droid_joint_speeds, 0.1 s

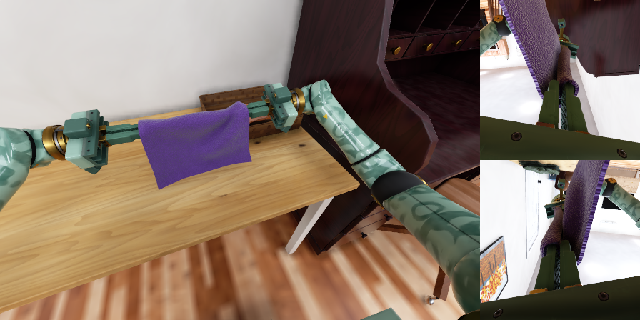R joints 62 34 -28 83 156 -89 123, 576 -123 1014, -6 100 -3, -95 -6 -32, 3. L joints 60 43 -34 96 152 -69 117, 557 114 1013, 6 -100 -2, 95 5 31, 5. Torso joints 205. Base. Head -14 46. Camera 205 -20 1239, 68 -17 -72, -25 -97 0

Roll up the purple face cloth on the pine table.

[0.10, 0.02, -0.18, -0.17, 0.13, -0.01, 0.42, 1.00, -0.01, -0.06, 0.01, -0.10, -0.05, -0.07, 0.61, 0.94, 0.001, 0.000, 0.000, 0.00, 0.00, 0.00]
